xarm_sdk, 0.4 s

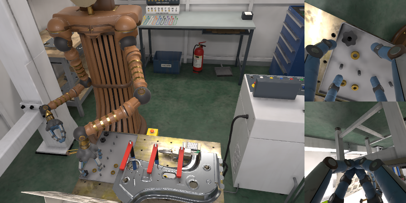R 467 -280 -6, 58 58 -58, -7 74 67, 6, tips 0 -14 178, 11 -2 179, 1 11 178, -10 -1 179. L 721 71 75, 0 0 -100, -43 -90 0, 104, tips 0 63 186, 72 0 187, 0 -61 185, -73 0 187. Base. Camera 1513 615 1233, -78 -12 -62, -12 99 -5
right.set_servo_cartesian([466.8, -280.0, -6.2, 130.6, 27.9, 156.7])
right.set_gripper_position(27)
right.move_thumb(0.0, -14.3, 178.1)
right.move_index(11.0, -2.2, 178.9)
right.move_middle(1.0, 11.4, 178.5)
right.move_ring(-10.4, -0.7, 179.0)
left.set_servo_cartesian([721.4, 71.0, 74.6, -179.9, 0.0, -25.5])
left.set_gripper_position(453)
left.move_thumb(0.0, 62.7, 185.7)
left.move_index(71.8, 0.0, 187.0)
left.move_middle(-0.1, -61.1, 185.4)
left.move_ring(-72.6, 0.4, 187.1)
base.move(0.0, 0.0, 0.0)

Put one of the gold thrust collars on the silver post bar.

right.set_servo_cartesian([466.8, -280.2, -6.3, 130.6, 27.9, 156.7])
right.set_gripper_position(0)
right.move_thumb(0.0, -12.1, 176.9)
right.move_index(6.3, -3.2, 176.5)
right.move_middle(0.7, 7.7, 176.5)
right.move_ring(-6.2, 0.0, 176.6)
left.set_gripper_position(850)
left.move_thumb(0.0, 111.8, 178.9)
left.move_index(145.0, 0.0, 159.0)
left.move_middle(-0.1, -110.0, 179.2)
left.move_ring(-140.9, 0.3, 161.8)
base.move(0.0, 0.1, 0.0)
